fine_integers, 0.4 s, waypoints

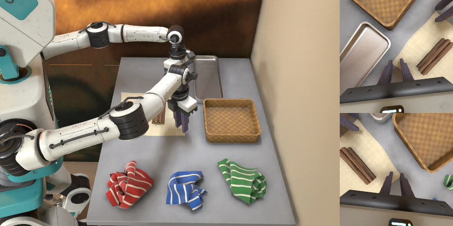R 581 -71 32, 9 4 -100, 40 -91 0, 25. L 657 128 31, 8 -15 -98, -89 -46 0, 27. Base. Camera 249 -898 938, 24 69 -68, 95 -32 0
58075,-7112,3220,-30535,-6442,-1522,2527,65740,12818,3126,26022,-15738,2246,2730,0,0,0

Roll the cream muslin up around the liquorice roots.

58003,-6992,2841,-30536,-6464,-1522,2527,65667,12604,2710,26016,-15752,2271,2730,0,-1,0
